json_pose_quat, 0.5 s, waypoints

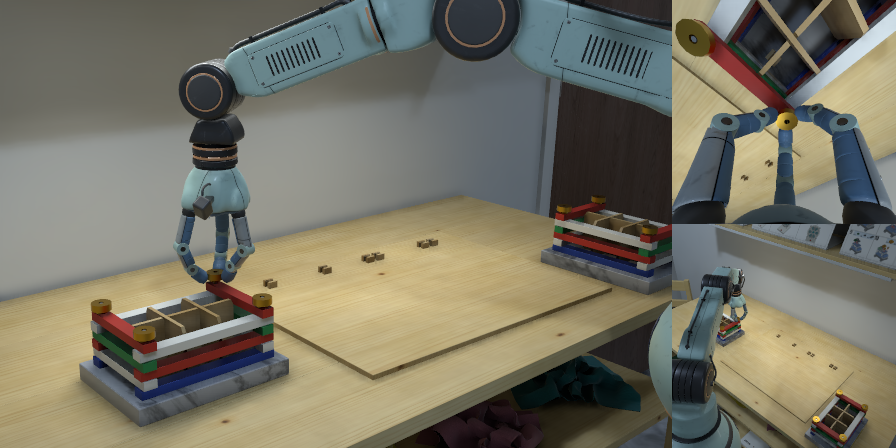R 548 412 113, 0 0 -100, 96 26 0, 20, tips 0 -16 145, 18 12 146, -13 10 145. Base. Camera -397 1043 514, 71 -64 -28, -67 -75 1
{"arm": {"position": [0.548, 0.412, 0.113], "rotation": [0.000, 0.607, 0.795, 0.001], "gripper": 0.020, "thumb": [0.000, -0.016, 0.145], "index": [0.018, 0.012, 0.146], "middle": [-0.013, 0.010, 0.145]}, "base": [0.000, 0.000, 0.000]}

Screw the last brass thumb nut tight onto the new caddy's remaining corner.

{"arm": {"position": [0.545, 0.414, 0.113], "rotation": [0.000, 0.935, 0.355, -0.001], "gripper": 0.006, "thumb": [0.000, -0.010, 0.142], "index": [0.005, 0.004, 0.140], "middle": [-0.003, 0.005, 0.140]}, "base": [0.000, -0.001, 0.000]}
